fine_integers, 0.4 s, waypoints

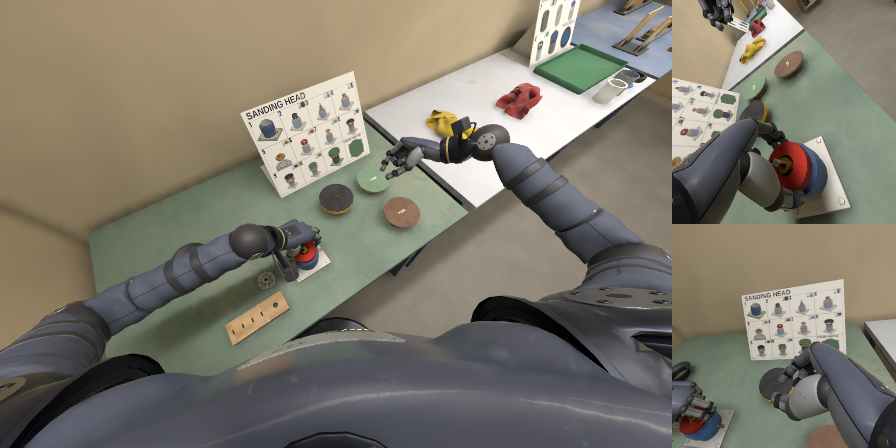R 501 -202 242, -19 71 -68, 97 26 0, 5, tips 16 33 125, 16 62 125, 7 44 75, -10 40 66, -21 39 60. L 377 44 85, 1 1 -100, -59 80 0, 63, tips 15 -4 124, 23 -83 125, 6 -82 125, -10 -40 64, -21 -40 57. Base. Camera 115 -9 690, 48 -7 -87, -14 -99 0
50080,-20220,24249,-14729,-19111,-6386,509,1559,3252,12474,1561,6150,12540,659,4372,7452,-965,4010,6577,-2126,3937,5973,37721,4356,8500,-9805,29750,119,6306,1467,-443,12432,2329,-8274,12514,625,-8225,12513,-988,-4014,6383,-2121,-3954,5732,0,0,0

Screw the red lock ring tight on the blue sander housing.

50070,-20226,24258,-14727,-19111,-6381,524,1561,3234,12477,1569,6162,12593,656,4372,7462,-1001,4089,6524,-2106,3940,5981,37488,4239,8605,2450,31282,-24,4806,1605,-2714,12350,2234,-6984,12419,627,-6933,12319,-984,-4008,5966,-2096,-3954,5464,5,2,4
